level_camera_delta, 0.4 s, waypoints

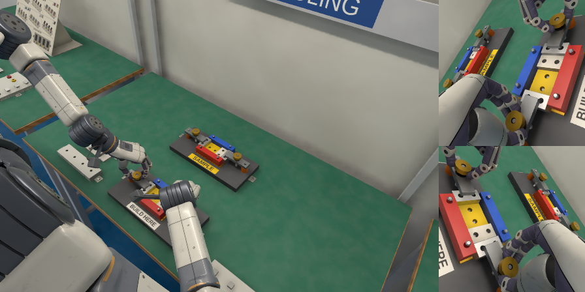R -83 755 497, -1 100 -1, 3 1 100, 22, tips 14 28 124, 24 65 125, 5 65 125, -9 40 58, -21 40 53. L -236 756 620, 0 100 0, -98 0 -22, 22, tips 17 -28 124, 23 -65 125, 6 -64 125, -10 -40 60, -21 -39 54. Base. Camera 832, 3 70 71, 100 -4 0

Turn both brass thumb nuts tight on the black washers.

R500500501500603499485t503516495i499493498m500492497r500500499l500502498 L502499501500601499486t499483496i499507498m500509497r500499497l500499498 B500499500
